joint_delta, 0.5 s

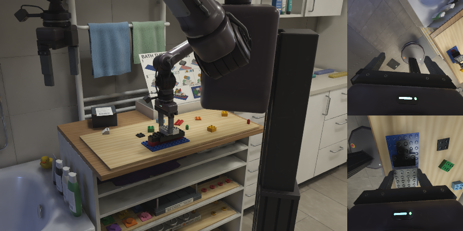R joints 77 78 -107 121 -65 -17 83, 326 -319 80, 0 0 -100, 72 -69 0, 62. L joints 150 32 -135 103 -75 45 147, 470 208 424, 0 0 -100, 0 -100 0, 110. Torso joints 847. Base. Camera 29 937 618, 19 -92 -35, -98 -21 1

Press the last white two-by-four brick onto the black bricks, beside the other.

R500495502496498503501490 L500500500499500500500500 B500500500
